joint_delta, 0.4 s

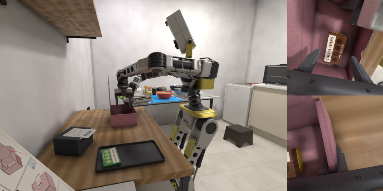R joints 74 40 -94 106 51 -72 74, 486 -147 871, 40 0 -92, -1 -100 0, 9. L joints 98 5 -109 72 104 -76 -27, 488 -15 952, 0 0 -100, -100 1 0, 73. Torso joints 435. Base. Camera 574 879 1202, -24 -95 -20, -97 24 0

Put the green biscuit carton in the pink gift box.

R498502500502494504503491 L554713478658497495467508 B500500500
